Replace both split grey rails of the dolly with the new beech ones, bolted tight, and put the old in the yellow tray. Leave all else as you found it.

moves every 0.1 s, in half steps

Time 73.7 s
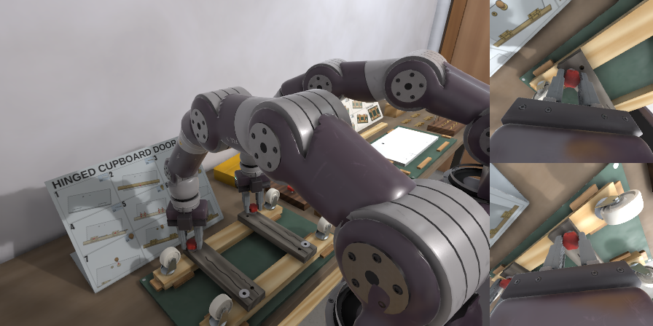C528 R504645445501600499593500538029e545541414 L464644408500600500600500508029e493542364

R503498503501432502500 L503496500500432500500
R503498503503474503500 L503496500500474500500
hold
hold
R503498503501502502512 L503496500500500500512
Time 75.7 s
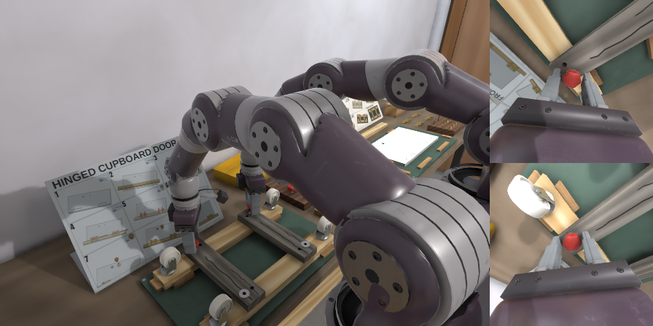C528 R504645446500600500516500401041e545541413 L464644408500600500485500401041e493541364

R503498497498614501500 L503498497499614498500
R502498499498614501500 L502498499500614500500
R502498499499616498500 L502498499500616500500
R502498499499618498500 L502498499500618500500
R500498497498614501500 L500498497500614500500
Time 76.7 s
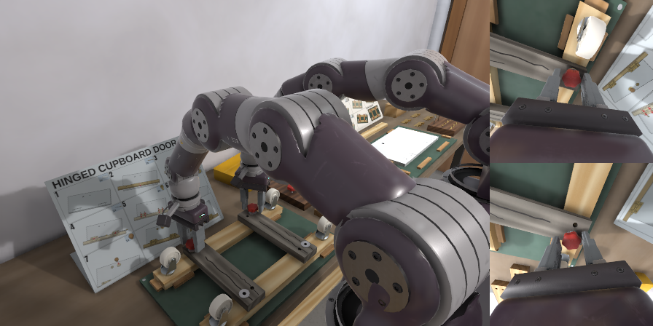C528 R504645446500600500410500543041e545541414 L464644408500600500427500568041e493542364

R502498499498616501500 L502498499500616500500
R502498499500614500500 L502498499500614500500
R503498497500608500500 L500498497502608499500
R500498497500568500500 L500498497502568499500
R502498499500524500460 L502498499501524502460
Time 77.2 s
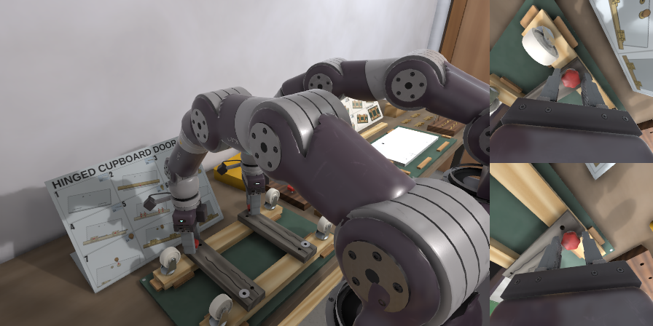C528 R504645446500600499482501598041e545541414 L464644408500600500513500599041e493542364

R502498499
L502496499500500500500
hold
R502498499501492502500 L502496499500492500500
R502498499501452502500 L502496499500450500500
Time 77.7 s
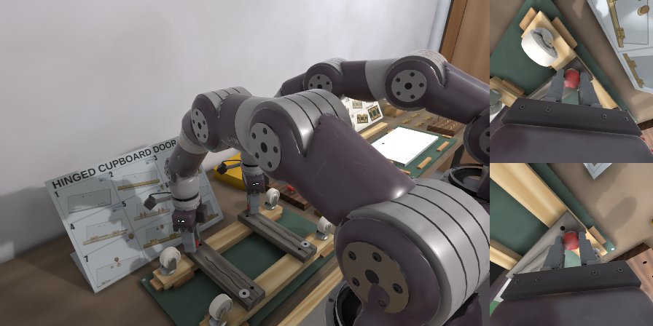C528 R504645445500600500481500598029e545541414 L464644408500600500512500599029e493541364

R502498499503408500500 L503496500500408500500
R502498499503388500500 L503496500500388500500
R502498499503386500500 L503496500500386500500
R502498499503384500500 L502496499500384500500
R502498499503382500500 L502496499500382500500
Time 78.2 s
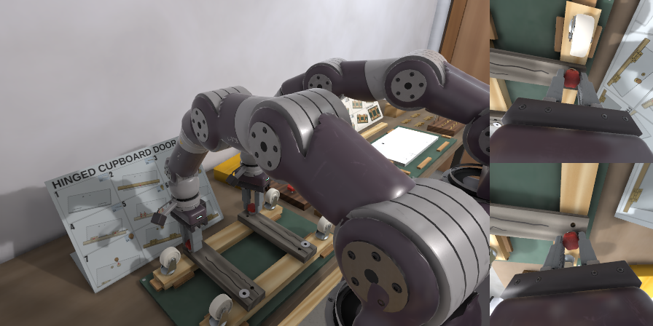C528 R504645445500600499408500538029e545541414 L464644408500600500424500565029e493541364

R502498499501384502500 L502496499500384500500
R503498497501384502500 L502496499500384500500
R504498499501384502500 L503496500500384500500
R504498499501386502500 L503496500500386500500
R504498499501384502500 L502496499500384500500
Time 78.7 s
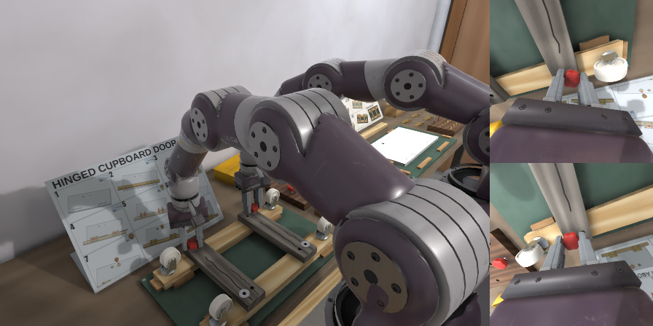C528 R504645445501600500423500436029e545541414 L464644408500600500407500463029e493541364

R504498499501384502500 L502496499500384500500
R504498499501386502500 L503496500500384500500
R504498499501382502500 L503496500500382500500
R506498500501384502500 L503496500500386500500
R506498500500386500500 L503496500499386498500
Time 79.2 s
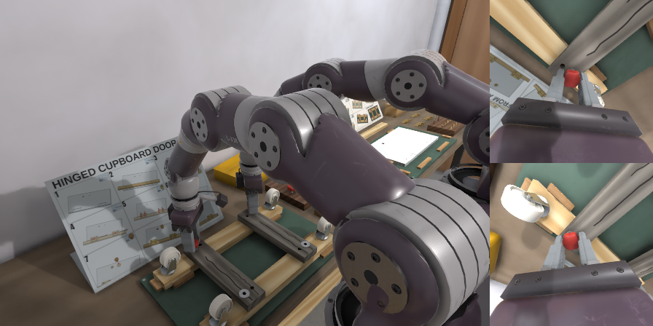C528 R504645445500600500522500402029e545541413 L464644408500600501490501400029e493541364

R506498500500384500500 L503496500499384498500
R506498500501386502500 L503496500498384501500
R506498500501384502500 L503496500498384501500
R504498502501386502500 L503496500500386500500
R504498502501384502500 L503496500500384500500
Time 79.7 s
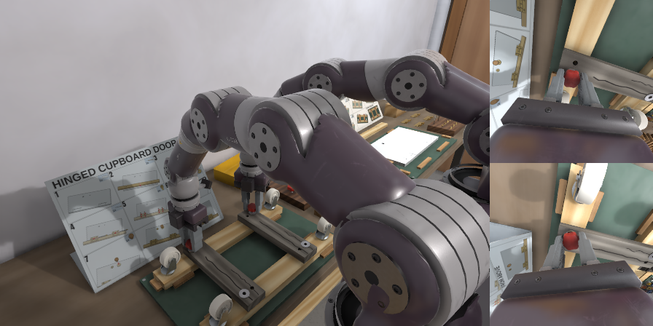C528 R504645445500600500596499473029e545541413 L464644408500600500584500445029e493541364

R504498502501382502500 L503496500500382500500
R504498502501384502500 L503496500500384500500
R504496502502392499500 L503496500500392500500
R503492503502434499500 L503494500500434500500
R501490502 L503490500500474500500
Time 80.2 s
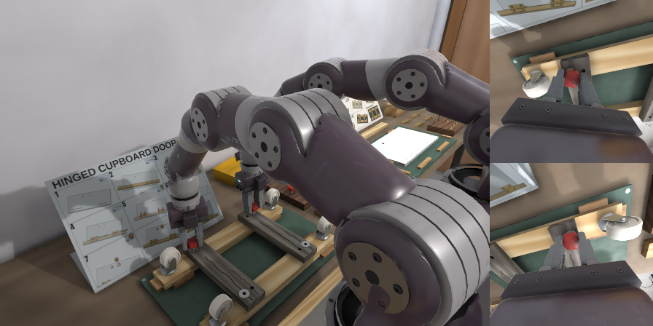C528 R504644445500600500578500563029e545540413 L464644408500600500593500535029e493541364

R501490502501496502500
L503496497
hold
R503498497
R503496497 L502494499
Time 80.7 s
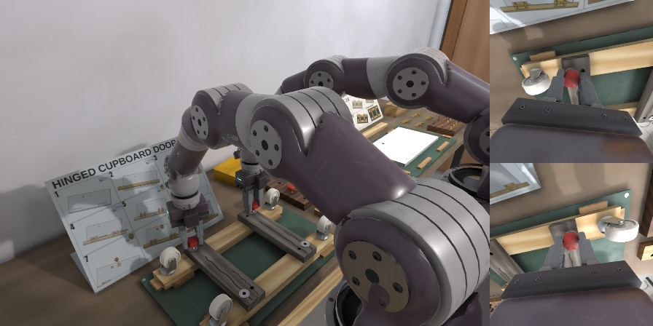C528 R504643446500600500577500564029e545539413 L464643408500600500593500538029e493540364

R503480497 L502478499
R502462499 L503460497
R502446499 L503444497
R505438496500504500500 L503434497500506500500
R515432496500526500500 L510434499500532500500
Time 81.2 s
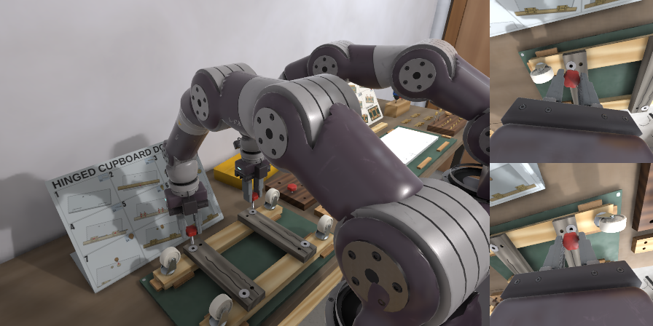C528 R504633445499600500578500563029e547530412 L464632408500600501593500536029e494531363

R526434494499552498500 L519440504498560501500
R538456489499576498500 L526462506497582500500
R548480488499592498500 L529484507499596498500
R549492490497598500500 L531496508500602497500
R548494488497600500500 L532498507500604500500
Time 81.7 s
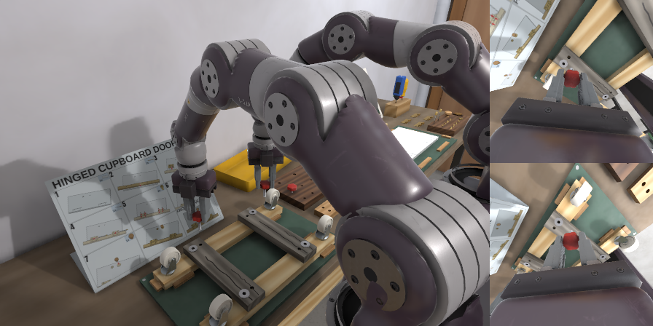C528 R514623443500600500600500497029e553518411 L470623410500600500592500461029e499524363

R548494486499598498500 L532496507500606500500
R547492487500592500500 L532496507502604499500
R538494489500574500500 L531496505500602497500
R525496492499552498500 L532496507500602500500
R512498495499526498500 L532496507500602500500
